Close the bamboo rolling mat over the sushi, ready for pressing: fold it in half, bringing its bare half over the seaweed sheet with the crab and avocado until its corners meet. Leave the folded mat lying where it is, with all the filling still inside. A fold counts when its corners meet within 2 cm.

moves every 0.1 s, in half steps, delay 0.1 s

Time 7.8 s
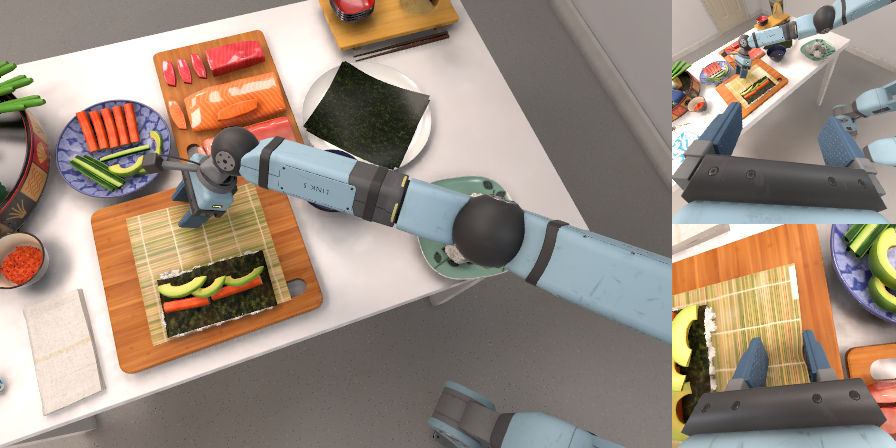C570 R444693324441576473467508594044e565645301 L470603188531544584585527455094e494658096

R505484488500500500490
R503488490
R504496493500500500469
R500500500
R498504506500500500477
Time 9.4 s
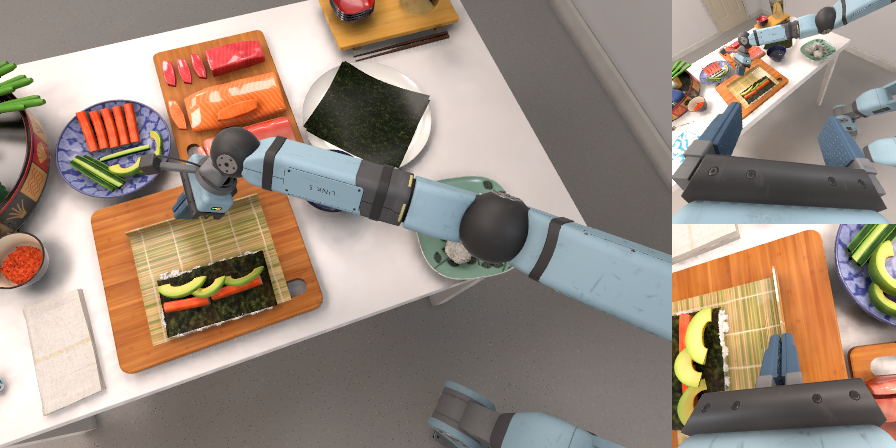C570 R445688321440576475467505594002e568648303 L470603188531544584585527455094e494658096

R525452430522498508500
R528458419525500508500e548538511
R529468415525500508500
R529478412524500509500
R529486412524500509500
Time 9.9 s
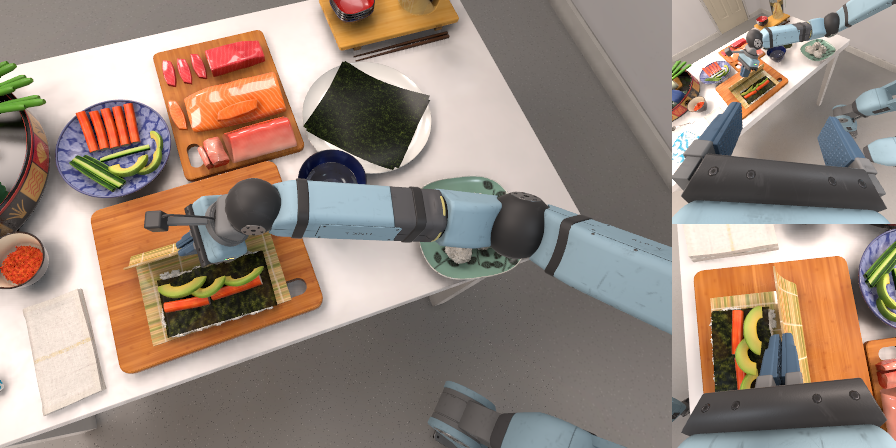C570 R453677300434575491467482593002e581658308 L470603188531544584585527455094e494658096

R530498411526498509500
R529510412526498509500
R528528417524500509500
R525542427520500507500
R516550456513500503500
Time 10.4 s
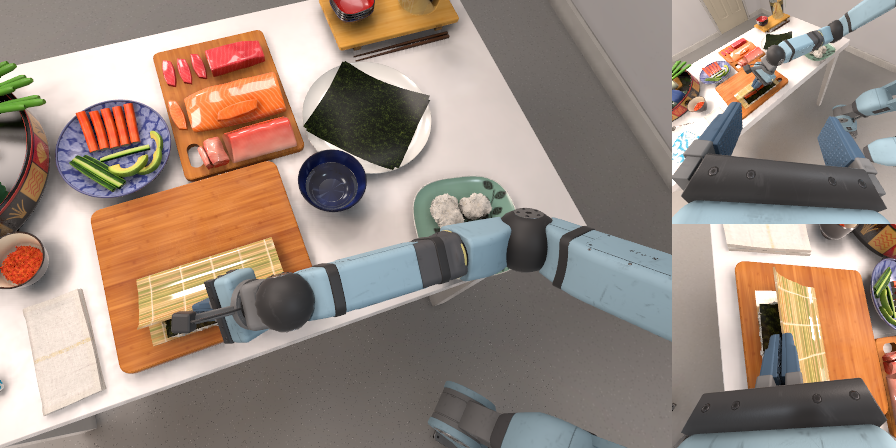C570 R461680277428569508470458585002e587666304 L470603188531544584585527455094e494658096

R507548482
R501538496
R499526502
R500514503
hold
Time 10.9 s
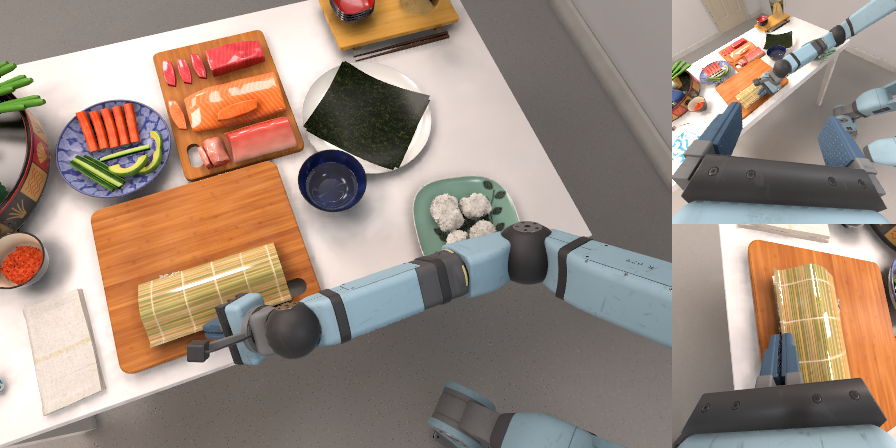C570 R462690273427568511470455584002e590671301 L470603188531544584585527455094e494658096

R500500500
hold
R500500500500500500511
hold
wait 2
R498498499
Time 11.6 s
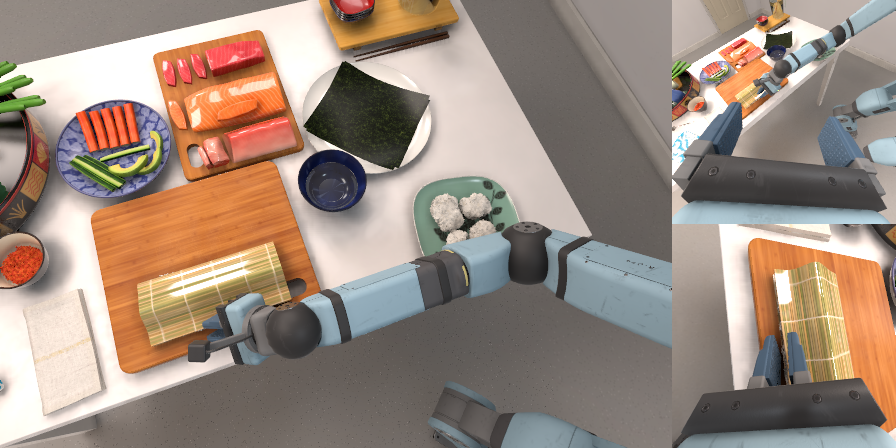C570 R462690273427568510470455584013e590671300 L470603188531544584585527455094e494658096

R502492488
R509482476500500500517
R513464466e495492506
R514444462500500500540e487486510
R511426465
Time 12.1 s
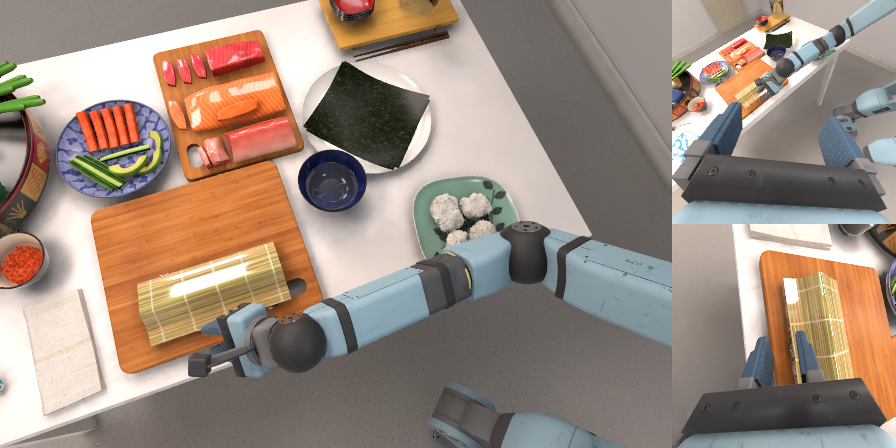C570 R464684267427567511470454584040e589671301 L470603188531544584585527455094e494658096

R509420471500500500540
R507424480500500500524
R506442487
R502468494
R498490499
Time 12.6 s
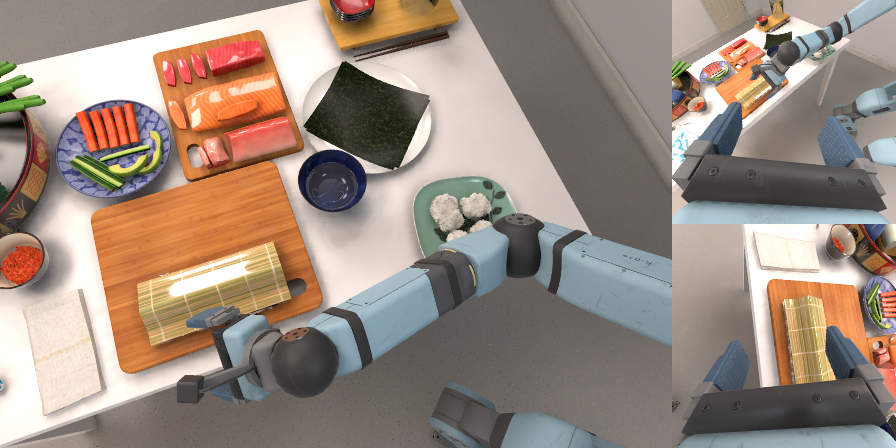C570 R467665261427567511470454584094e584666302 L470603188531544584585527455094e494658096

hold
hold
hold
hold
hold
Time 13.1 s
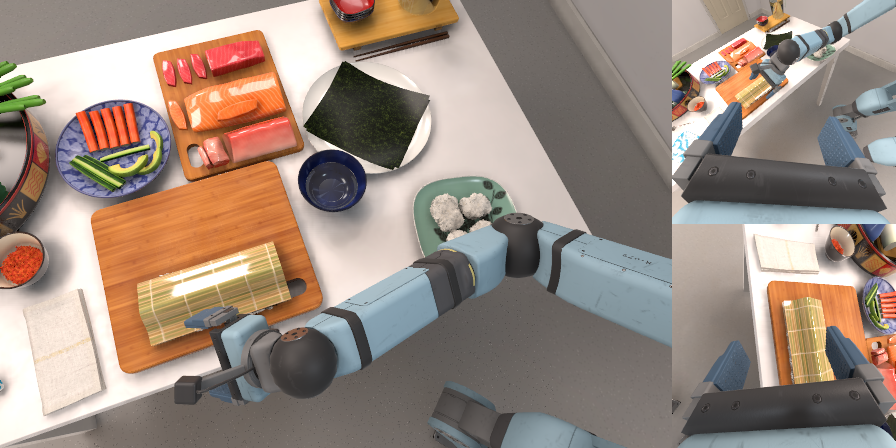C570 R466665261427568511470455584094e583665302 L470603188531544584585527455094e494658096

hold
hold
hold
hold
hold
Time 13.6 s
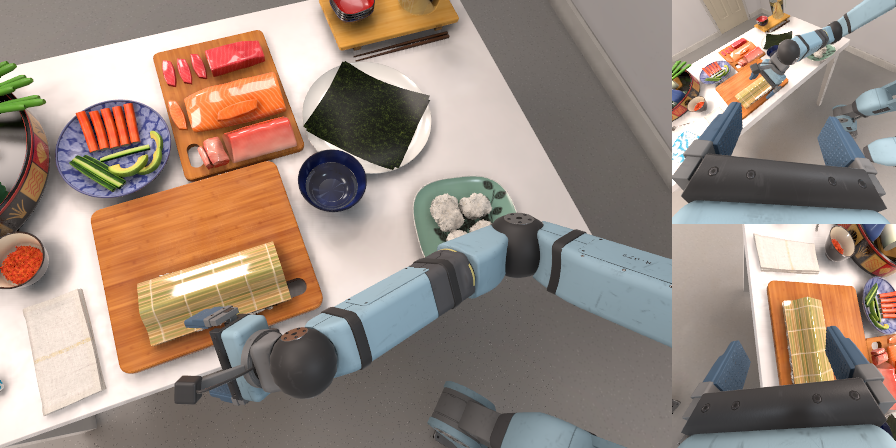C570 R466665261427568511470454584094e583665302 L470603188531544584585527455094e494658096

done
